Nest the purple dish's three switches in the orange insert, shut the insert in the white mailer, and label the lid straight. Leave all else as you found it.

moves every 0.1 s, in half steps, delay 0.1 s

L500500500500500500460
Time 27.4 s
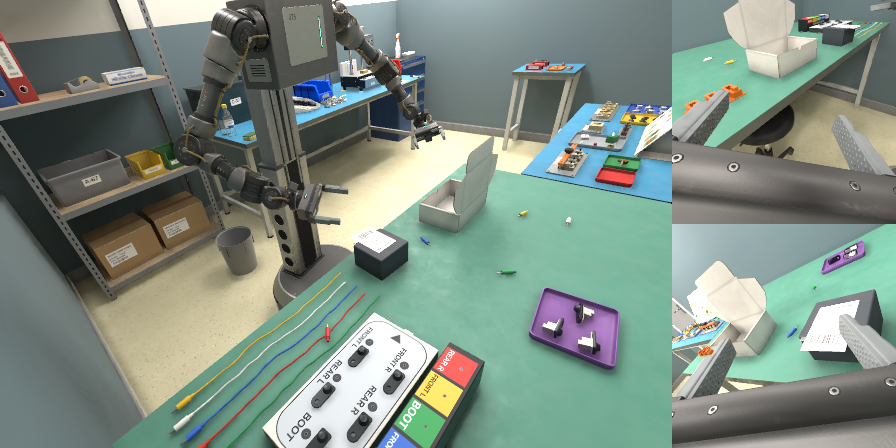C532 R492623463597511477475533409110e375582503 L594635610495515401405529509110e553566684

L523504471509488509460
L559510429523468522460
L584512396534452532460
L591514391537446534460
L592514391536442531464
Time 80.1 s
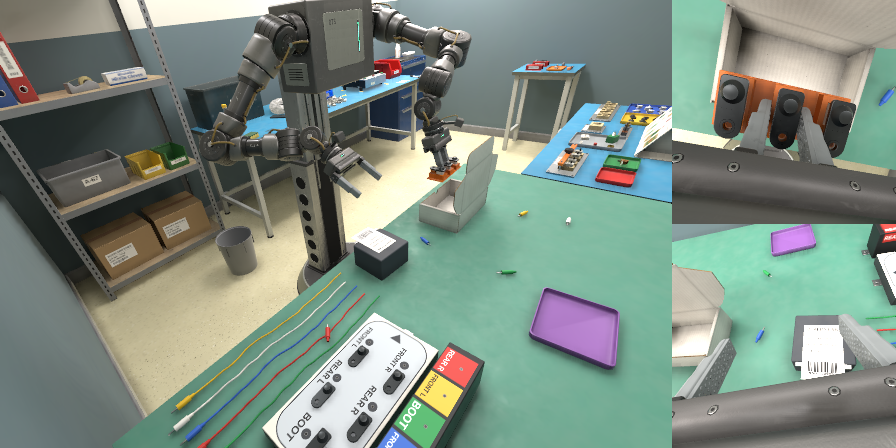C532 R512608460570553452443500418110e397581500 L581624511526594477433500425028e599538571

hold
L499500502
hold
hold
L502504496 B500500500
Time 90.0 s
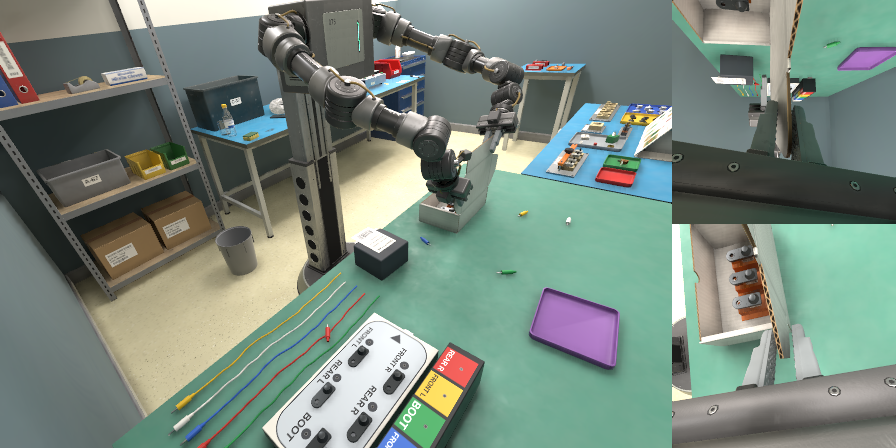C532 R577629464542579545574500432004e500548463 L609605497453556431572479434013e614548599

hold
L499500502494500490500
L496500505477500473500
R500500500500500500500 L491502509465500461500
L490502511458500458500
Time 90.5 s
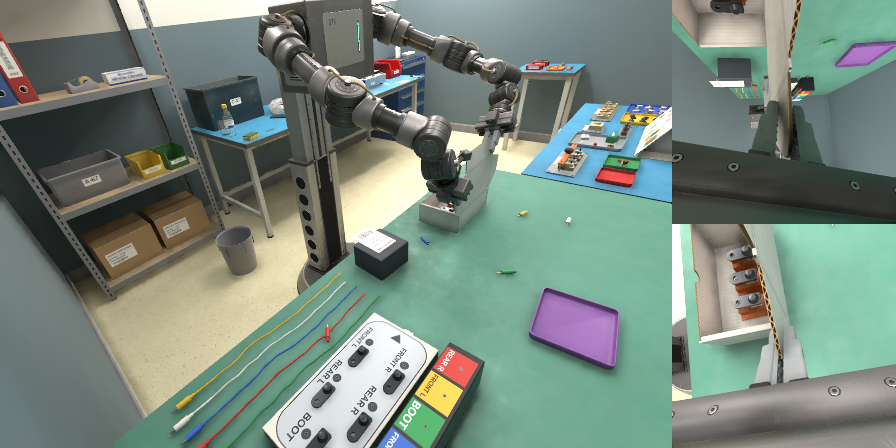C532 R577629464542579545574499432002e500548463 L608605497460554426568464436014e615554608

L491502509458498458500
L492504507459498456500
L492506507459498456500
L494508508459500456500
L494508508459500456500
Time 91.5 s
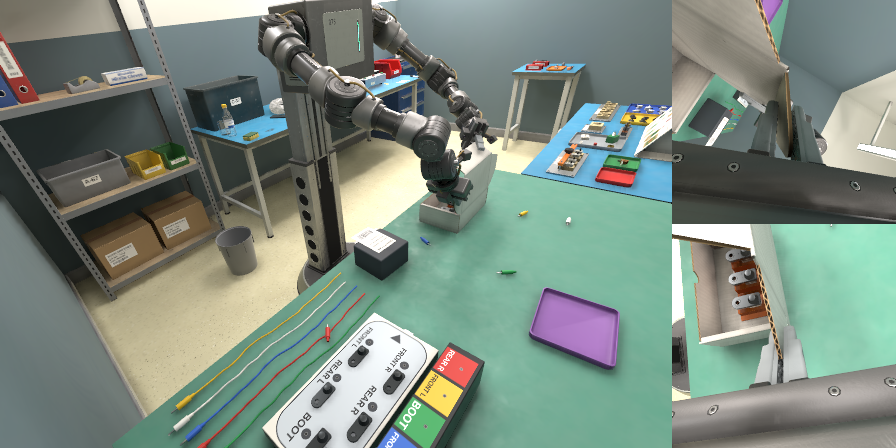C532 R577629464542579545574499432002e500548462 L605607501485518403523405479014e606573628

L511488550504500506524e519480547
L523476595510502507500
L534478601516508481500
L533492569520518450500
L534506536520526425500
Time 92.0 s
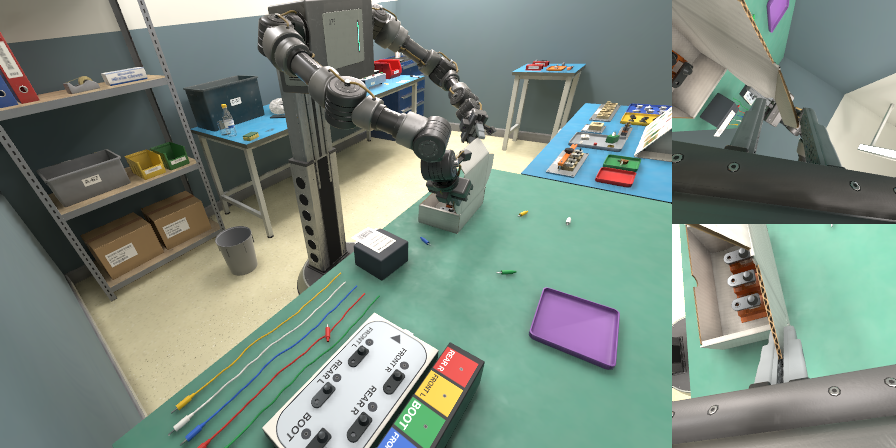C532 R577629464542579545574499432003e500548463 L608604515484525404520406472038e612566641

L533512514521534415500
L530516506522540413500
L532514507523544416500
L532514511524550418500
L531514510524554423500
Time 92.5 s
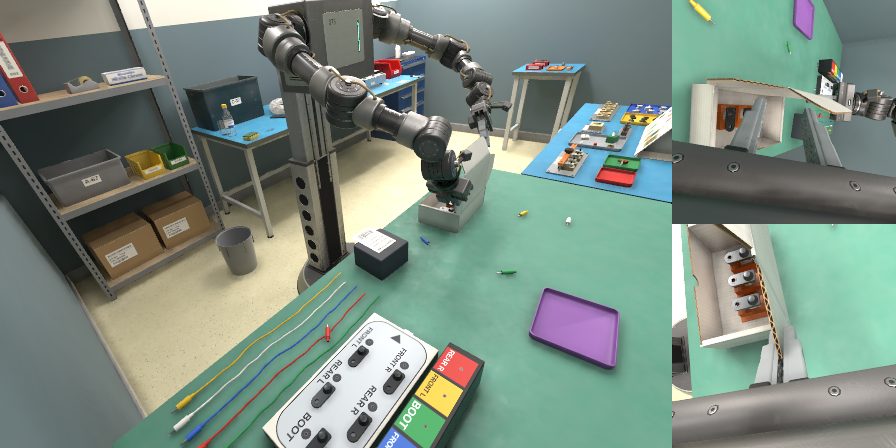C532 R577629464542579546574500432002e500548463 L618607520485556418438431464038e623546635

L531514509522560426500
L530516508522562431500
L528526498521558439500
L519542483518548453500
L507556468511528472500
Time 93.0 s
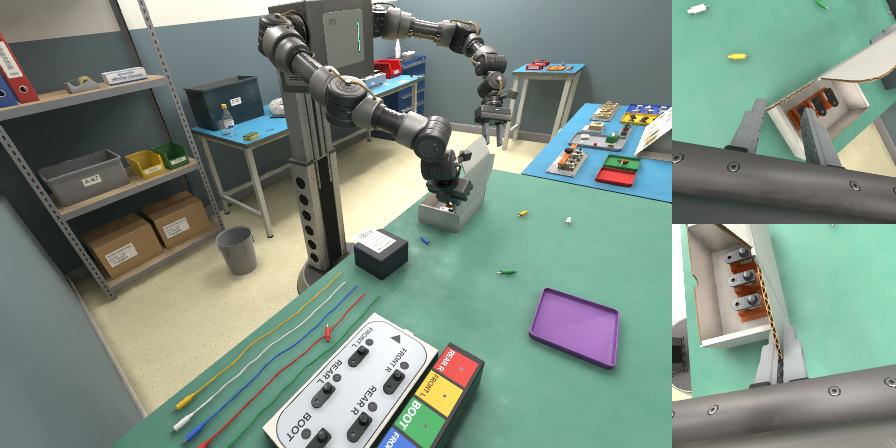C532 R577629464542579545574500432002e500548463 L625611522489576436402482496038e626534624

L498556459
L495540473
hold
L501502503500500500500
L499500502
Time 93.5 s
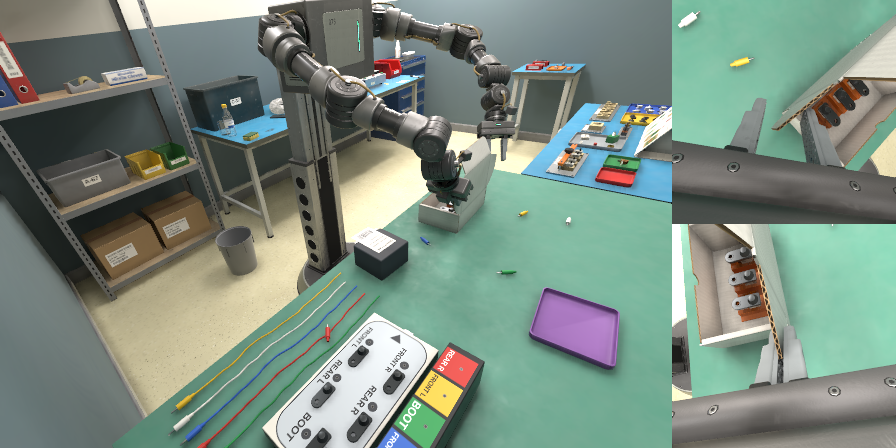C532 R577629464542579546574500432002e500548463 L625622515490580441400494508038e622538611

hold
R499502502499502502500 L498500499500498500483
R497502507500514500500 L495500502500490504500
R493502510498528499500 L490498506501484512500e502500510
R490502511496538498500 L489498510502478514500e503502512
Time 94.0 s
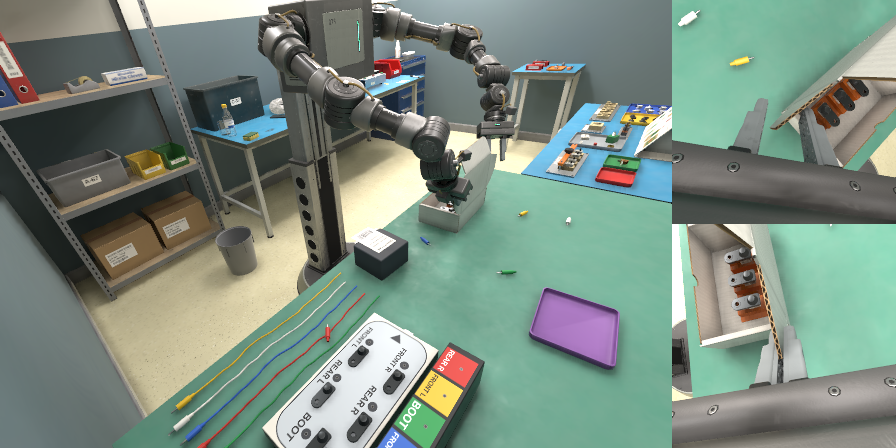C532 R577629464545579543569500428002e492552460 L625622515491580441400492504023e622538612

R491502509497540496500 L488498507500478513500e503506512
R491502509497540496500 L488500507500478513500
R492502512500538496500 L488500506499478515500
R494502513500538496500 L488500507501478516500
R496502513498538495500 L488500507502478514500
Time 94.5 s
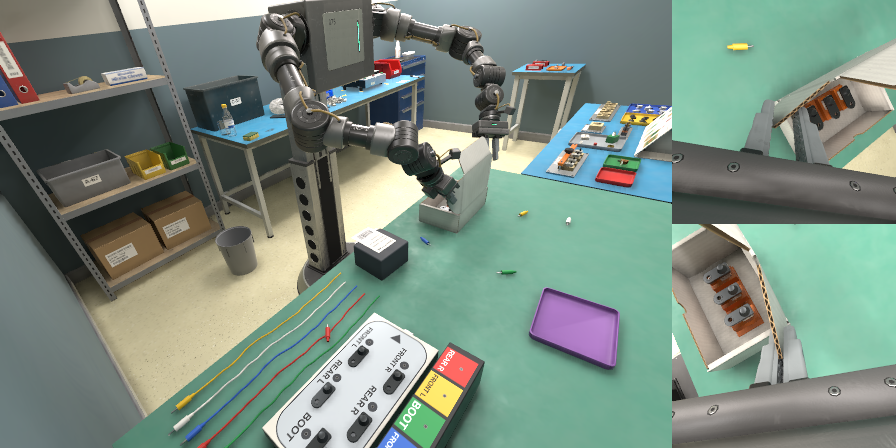C532 R574630467558578523541496409002e473563458 L622622518492580440403479485022e623540616

R496502513498538495500 L488500506500478513500
R495502515499538493500 L487502505498478514500
R495502515499536493500 L487502505498478514500
R497502516499536493500 L484502506498480514500
R499504515499536493500 L480502504498478514500
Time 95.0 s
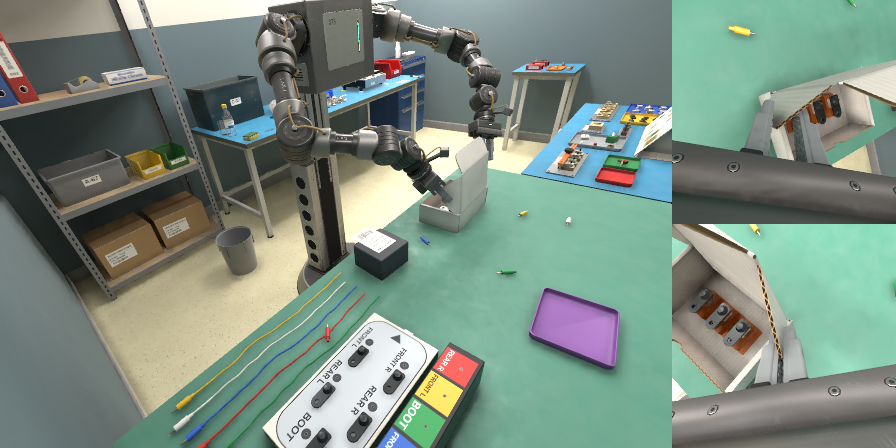C532 R573630470566575500508493401002e464571463 L619622519494579439411468467022e622543620

R499504515500536491500 L476502504498478514500
R501504516500536491500 L472502502496478513500
R500504518500536491500 L469504500494478513500
R500504518501536489500 L468506498492478512500
R502504519501536489500 L469508496492478512500
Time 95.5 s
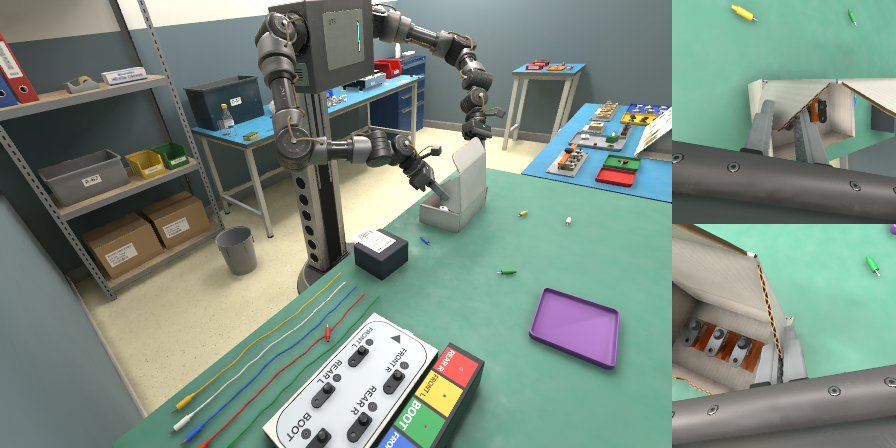C532 R573631474568570476474493404002e461580471 L612623520498577436424457451022e621549624

R503504517499534488500 L470508492492478512500
R505504518499534488500 L470510492490478511500
R506506516500534487500 L471512495486482506500
R506506516499532484500 L476516499484484501500
R502508514496524485500 L483514503487490496500
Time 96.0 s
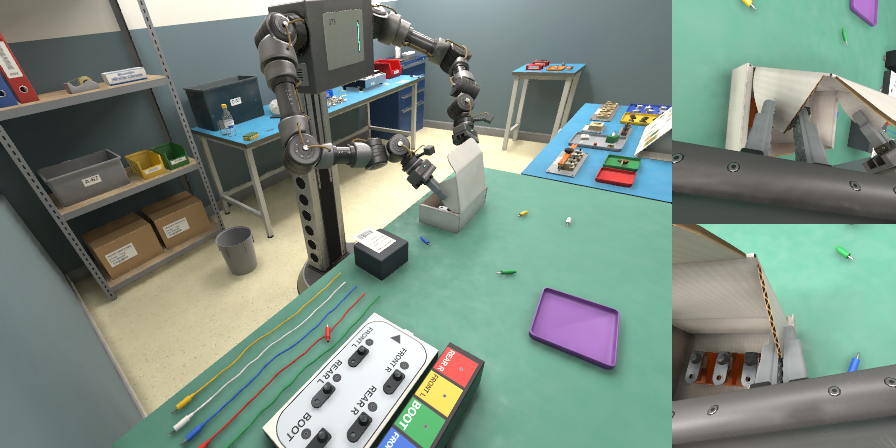C532 R573632477564562455444497417002e468585478 L605625519504570429437447443021e617558627

L489510504
hold
hold
R498500499500500500500 L500500500500500500500
hold
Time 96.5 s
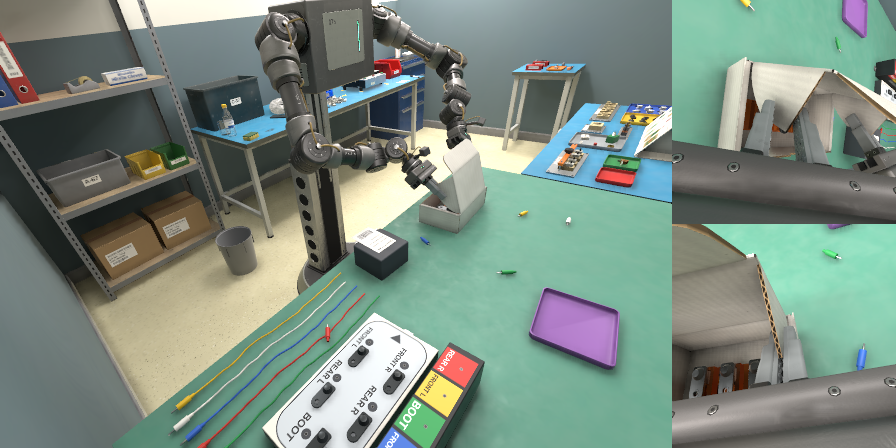C532 R573633479563558449437499422002e471586480 L603627519508567426438446443021e616560629

hold
hold
hold
R500504504497506492500 L493506501495500496500
R501510507492510485500 L488512506489500490500
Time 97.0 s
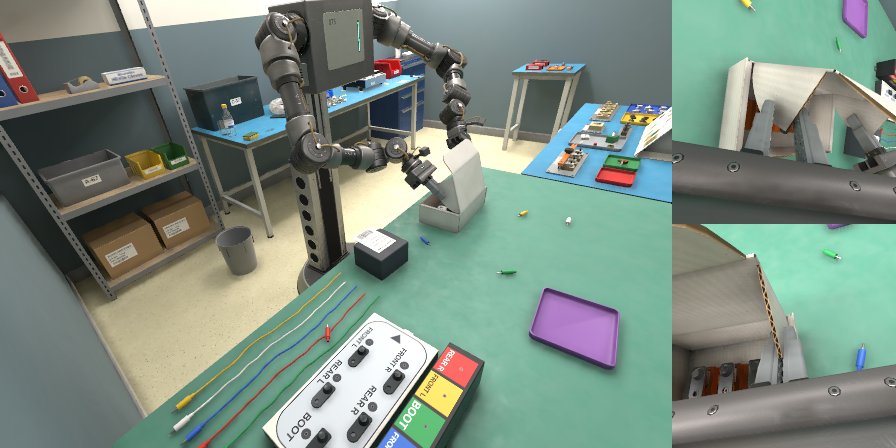C532 R573633479563558448437499422002e472586480 L603627519509567426438446443022e615561629

R497516510484508477500 L487518509485500484500
R493518510479502474500 L490518511485502481500
R489520510473496474500 L489518510485504480500
R489518508476494477500 L491516509487502480500
R491514505483494485500 L495512506491502487500
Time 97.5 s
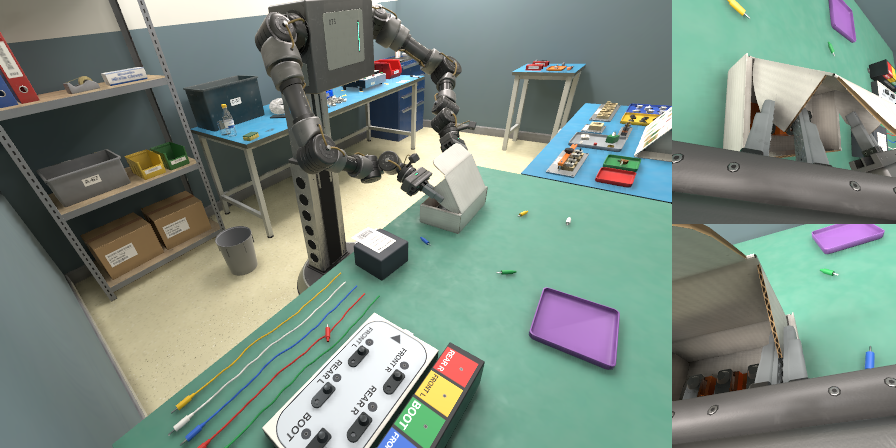C532 R572636480570536439434500425002e475590488 L601631521516557419430449450021e611567634

R496506503494498495500
R499502502 L500500500
hold
hold
hold
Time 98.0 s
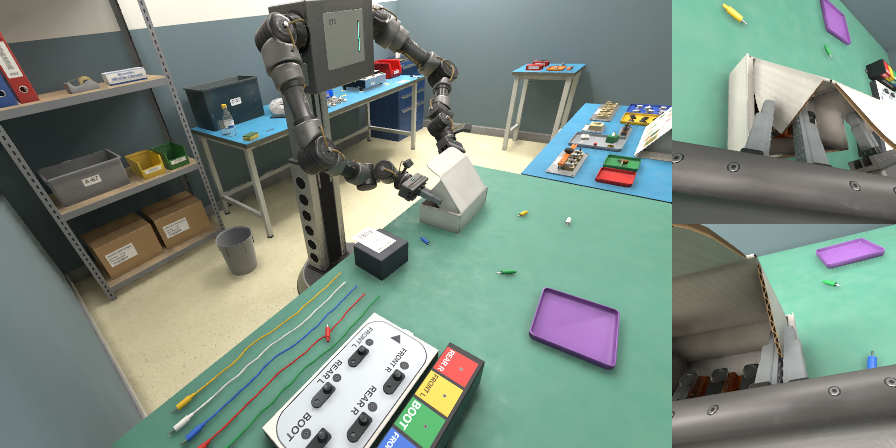C532 R571638481573528438436498423002e475592492 L600632522518553417427451453021e609570635

L498498499500500500536
hold
hold
hold
hold
hold
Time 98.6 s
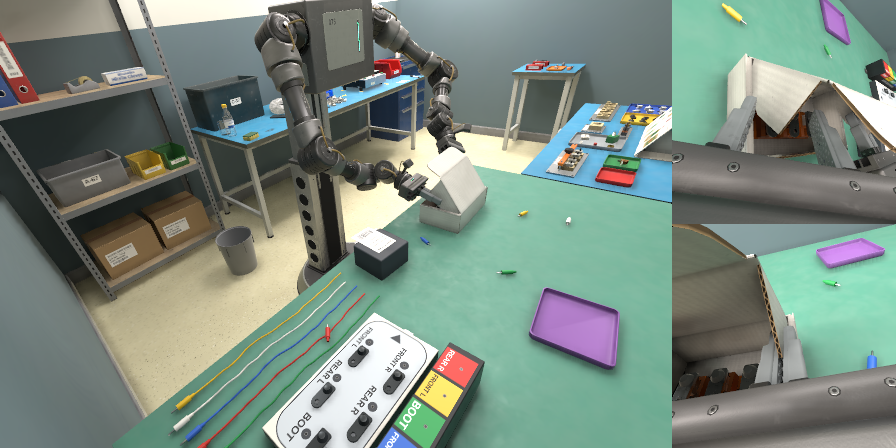C532 R571638481573528438436498423002e475592492 L600632522518553417427451453057e609570635

L492492521503490512500
L477476556509476537500
L470460576514464558500
L478450569519460567500
L486446556521458568500
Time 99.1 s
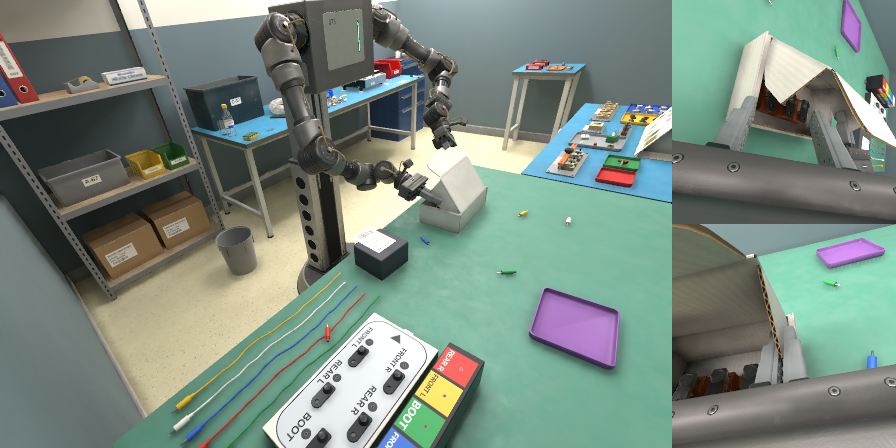C532 R571638481573528438436498423002e475592492 L595625535515566426459436435057e613564644

L493446537520458570500
L495448520520458570500
L498448495522456573500
L500448462526452579500
L504448431527448586500
